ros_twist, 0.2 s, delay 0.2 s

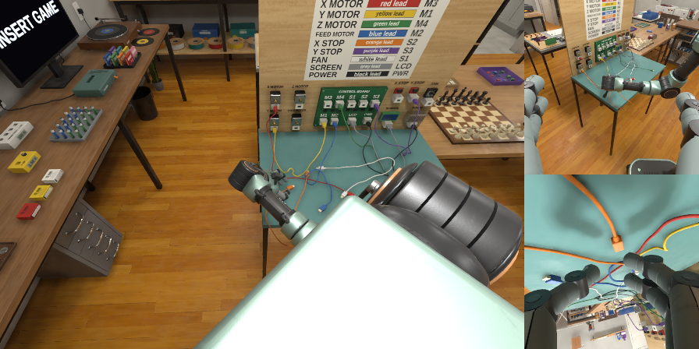R 408 -447 59, -12 -67 -73, 90 -38 20, 23, tips 0 -20 145, 12 20 147, -12 20 147. L 431 128 554, 0 -96 -29, -100 0 0, 126, tips 0 75 145, 12 -74 147, -12 -74 147. Base. Camera 108 -51 746, 45 -42 -78, -68 -73 0

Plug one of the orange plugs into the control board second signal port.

right_twist: {linear: {x: 0.015, y: -0.044, z: -0.041}, angular: {x: 0.00, y: 0.00, z: -0.22}}
right_gripper: {position: 0.023}
right_thumb: {thumb_x: 0.000, thumb_y: 0.000, thumb_z: 0.000}
right_index: {index_x: 0.000, index_y: 0.000, index_z: 0.000}
right_middle: {middle_x: 0.000, middle_y: 0.000, middle_z: 0.000}
left_twist: {linear: {x: 0.000, y: 0.000, z: 0.000}, angular: {x: 0.00, y: 0.00, z: 0.00}}
left_gripper: {position: 0.126}
left_thumb: {thumb_x: 0.000, thumb_y: 0.000, thumb_z: 0.000}
left_index: {index_x: 0.000, index_y: 0.000, index_z: 0.000}
left_middle: {middle_x: 0.000, middle_y: 0.000, middle_z: 0.000}
cmd_vel: {linear: {x: 0.000, y: 0.000}, angular: {z: 0.00}}
